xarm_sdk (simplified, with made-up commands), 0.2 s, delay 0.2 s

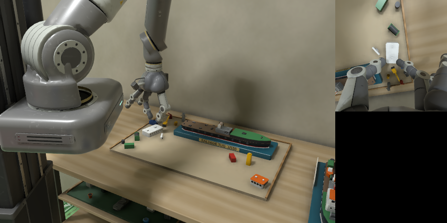R 212 458 80, 1 0 -100, -73 68 -1, 27, tips 0 -26 176, 30 125 157, 0 24 178, -30 122 159. Base. Camera 332 -660 567, -6 92 -39, 100 7 1
arm.set_servo_cartesian([211.9, 457.6, 79.8, -179.6, 0.2, -132.9])
arm.set_gripper_position(151)
arm.move_thumb(0.0, -26.3, 176.0)
arm.move_index(30.3, 124.7, 156.7)
arm.move_middle(0.0, 24.0, 177.9)
arm.move_ring(-30.3, 122.2, 159.3)
base.move(0.0, 0.0, 0.0)

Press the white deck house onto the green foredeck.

arm.set_servo_cartesian([203.6, 458.5, 69.8, -179.8, 0.2, -130.8])
arm.set_gripper_position(154)
arm.move_thumb(0.0, -26.6, 176.1)
arm.move_index(30.3, 125.1, 156.3)
arm.move_middle(0.0, 23.9, 178.0)
arm.move_ring(-30.3, 125.6, 155.9)
base.move(0.2, 0.0, 0.0)
